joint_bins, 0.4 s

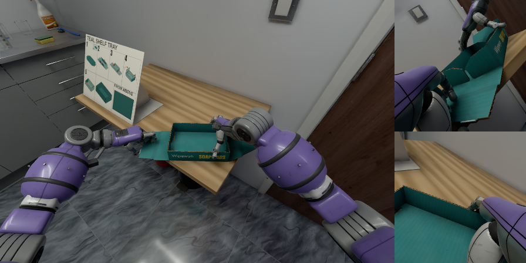R joints 61 27 -38 107 27 -74 53, 555 -58 38, 1 34 -94, 100 -2 0, 96, tips 19 -37 106, 21 129 107, 4 129 109, -12 130 105. L joints 50 30 -8 77 90 -67 -71, 561 193 -7, 22 -40 -89, -42 78 -46, 28, tips 16 -17 107, 16 -76 108, 6 -44 74, -10 -40 66. Torso joints 395. Base. Head 0 46. Camera 177 0 475, 70 0 -72, 0 -100 0

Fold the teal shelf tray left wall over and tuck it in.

128 128 128 128 128 128 128 255 128 128 128 128 128 128 128 128 128 128 128 128 128 127 125 140 123 131 141 74 128 128 128 128 128 128 128 128 128 128 128 128 128 128 128 128 128 128
